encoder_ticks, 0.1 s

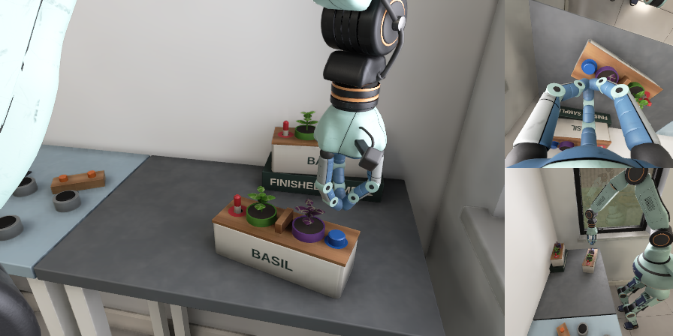R joints 30 19 110 6 43 -109, 380 -225 956, 1 0 -100, 27 96 0, 0, tips 0 -6 146, 5 4 146, -6 3 146. Torso joints 267. Base. Camera -95 -202 1261, 86 20 -48, 23 -97 -1
2389,2261,3304,2116,2542,811,0,0,-6,146,5,4,146,-6,3,146,267,0,0,2048

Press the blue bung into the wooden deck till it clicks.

2393,2229,3287,2112,2590,815,42,0,-36,147,31,18,147,-31,18,147,267,0,0,2048
